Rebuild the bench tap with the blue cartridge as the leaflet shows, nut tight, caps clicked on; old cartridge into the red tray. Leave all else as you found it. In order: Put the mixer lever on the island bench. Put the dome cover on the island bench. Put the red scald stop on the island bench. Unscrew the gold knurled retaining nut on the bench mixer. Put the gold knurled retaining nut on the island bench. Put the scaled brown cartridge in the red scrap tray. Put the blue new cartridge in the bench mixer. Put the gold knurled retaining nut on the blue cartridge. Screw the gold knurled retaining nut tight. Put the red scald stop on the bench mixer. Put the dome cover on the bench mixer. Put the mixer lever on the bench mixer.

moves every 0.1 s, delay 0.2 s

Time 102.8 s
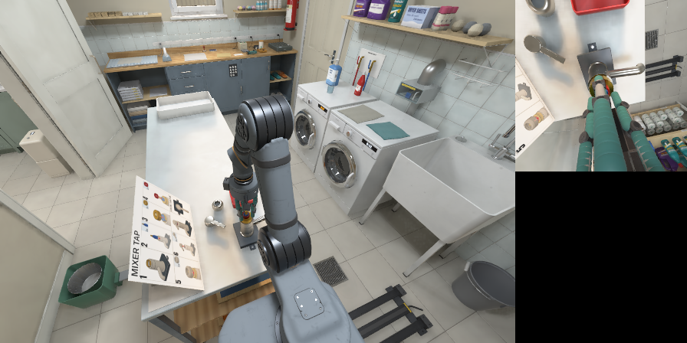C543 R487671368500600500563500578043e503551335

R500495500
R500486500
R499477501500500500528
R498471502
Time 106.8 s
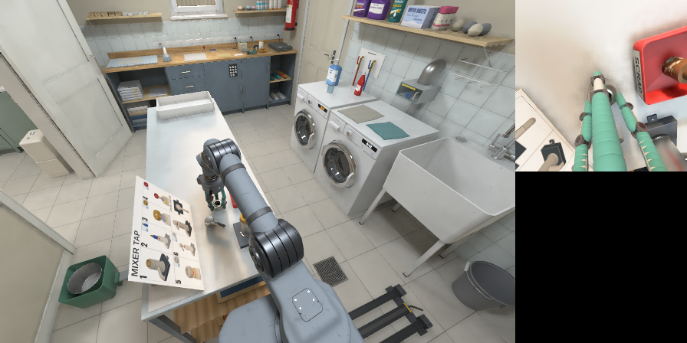C543 R448706405500600500572500569055e474596365

hold
R501491499
R503481497
R509472491499495500500
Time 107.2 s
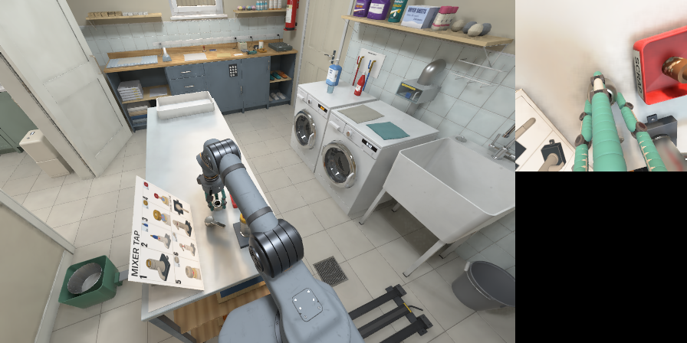C543 R448705404500600500572500569054e474596365

R516466484499489500500
R521462479499486500500
R524460477499485499500
R525461475499485499500
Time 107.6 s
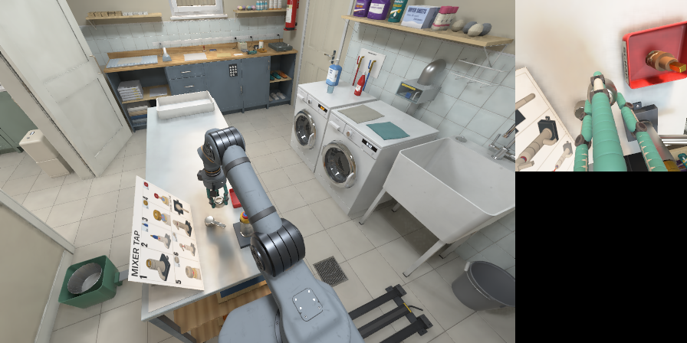C543 R452694401499600501566500575054e478584362

R527462474499485499500
R527463473499485499500
R528464473499485499500
R529466473499485499500
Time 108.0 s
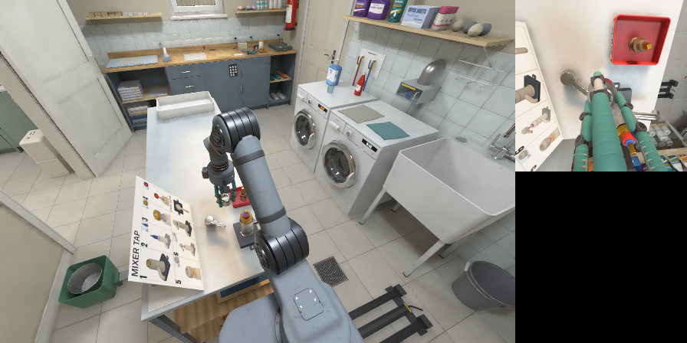C543 R464675389499600501545499589054e488565352

R529468472499484499500
R530472471498485499500
R529478472499485499500
R524493477499486499500
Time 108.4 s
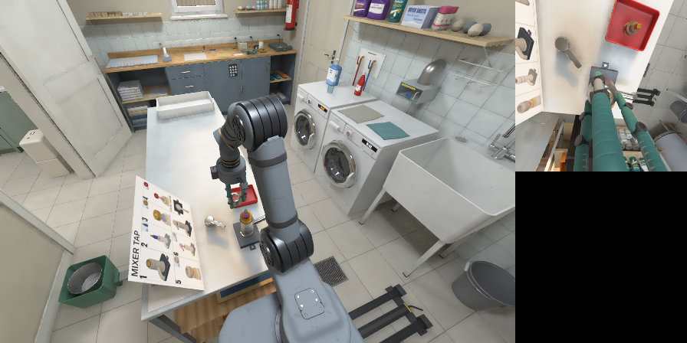C543 R477660377499600501522499597054e500552337

R517509483499488499500
R509521491499490499500
R503527497499493499500
R500525500
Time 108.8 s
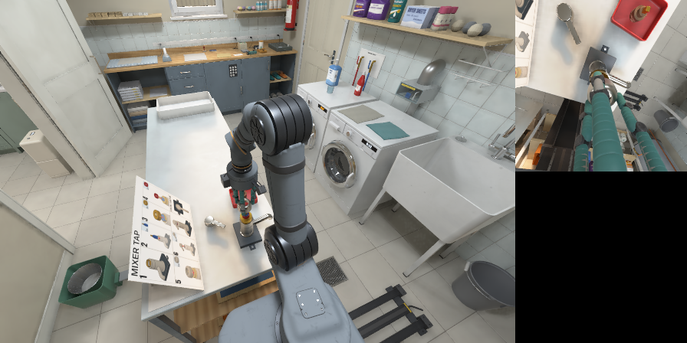C543 R486659368499600501503499600054e509547328

R500518500500499500500
R500509500
hold
hold
